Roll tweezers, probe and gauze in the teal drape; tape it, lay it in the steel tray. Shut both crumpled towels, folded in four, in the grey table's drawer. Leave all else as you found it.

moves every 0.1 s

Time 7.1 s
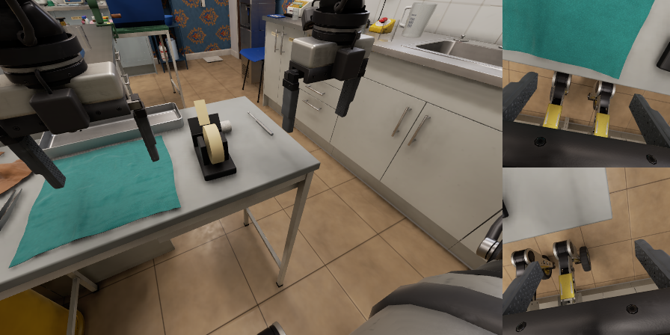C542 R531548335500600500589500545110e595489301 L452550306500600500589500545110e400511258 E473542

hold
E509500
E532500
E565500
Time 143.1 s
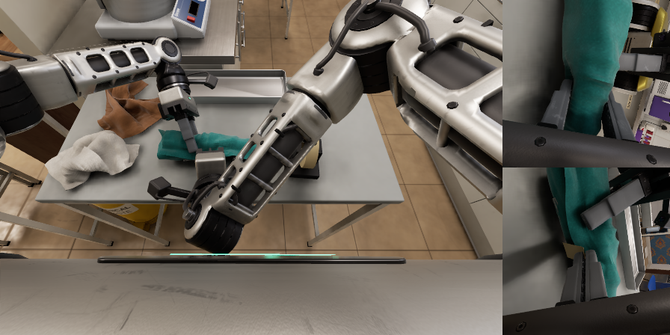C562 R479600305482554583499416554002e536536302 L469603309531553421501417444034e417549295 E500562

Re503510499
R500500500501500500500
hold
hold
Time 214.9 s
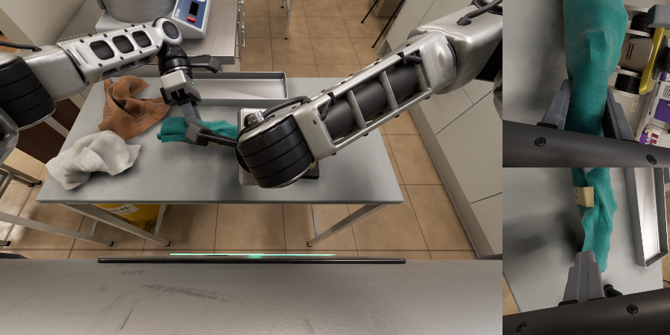C562 R498590305483580558500441581000e571532304 L472598317531559426502421438033e421548297 E500562

L502495511508500499500
L501494513508500499500
L501495514508501500500
L502496514509501500500
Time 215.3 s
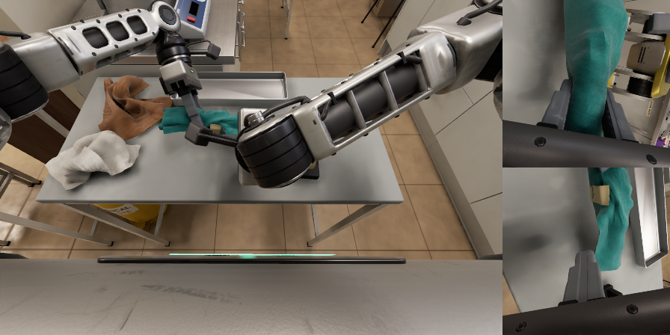C562 R498590305483580558500441581000e571532304 L472596323531568433501429429033e420545298 E500562

L503495515510500500500
L502495516509500500500
L502497516509500499500
L503498516509500499500
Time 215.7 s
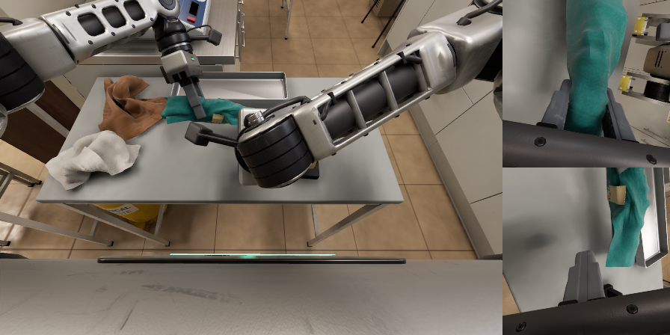C562 R498590305483580558500441581000e571532304 L473595330531576443500441420034e421542299 E500562

L502498516509500500500
L502498516510500500500
L502498517510500500500
L502498517509500500500e502491503
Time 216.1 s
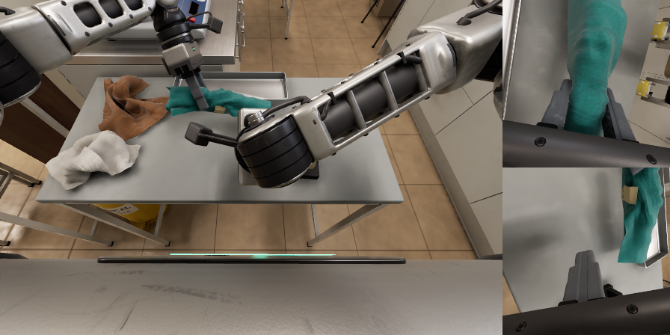C562 R498590305483580558500441581000e571532304 L474594337531584455500453412034e421540299 E500562

L503498518509500500500
R500500500 L502498518509500500500
L502498518509500499500
L503498518510500499500
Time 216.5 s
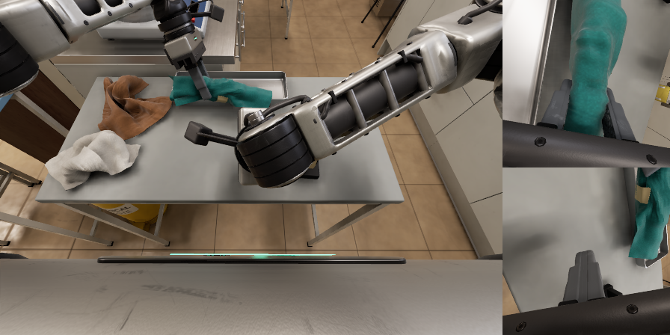C562 R498589305483580558500441581000e571532304 L475593345531589467500465406034e423537301 E500562

L503499518510500500500
L503499518509500500500
L502499518509499500500
L502499518509499500500
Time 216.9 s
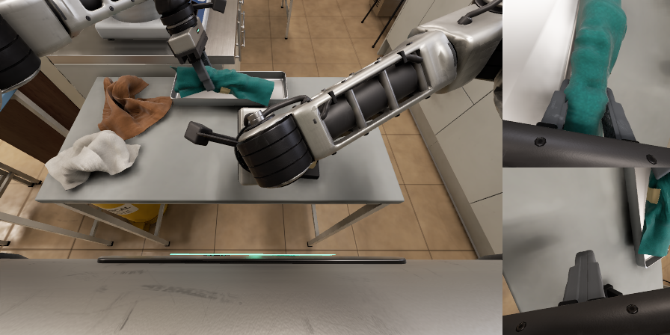C562 R498589305483580558500441581000e571532304 L476592353531593480500479402034e424536301 E500562

L503500519509500500500
L503502520510500500500
L503504521510500500500
L503506520509500500500
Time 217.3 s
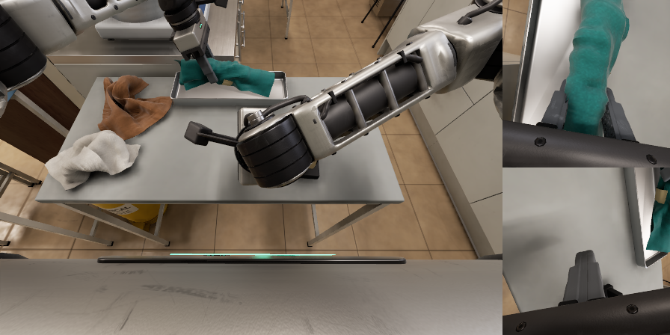C562 R497589305483580558500441581000e571532304 L478593362531595494500494400034e426536302 E500562

L503508518509500500500
L502509515509500499500
L501510509506500499500
L501511504503500500500
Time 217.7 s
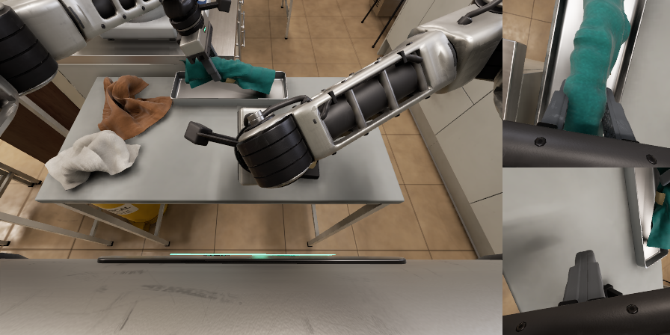C562 R498589305483580558500441581000e571532304 L478597368532595505500506400034e428538302 E500562

L501513502e503504499
L501515501e504503500
L500514500
L500512500
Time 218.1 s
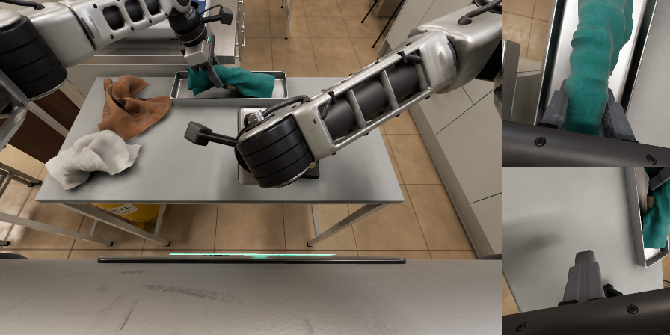C562 R498589305483580558500441581000e571532304 L479603369531595506500507400034e429540302 E500562

L500509500
L500508500
L500506500
L500504500
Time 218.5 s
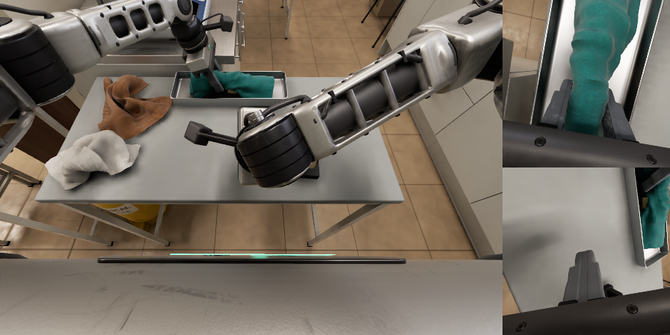C562 R498589305483580558500441581000e571532304 L479607369532595506500507400034e430542302 E500562

hold
hold
L500501500
hold
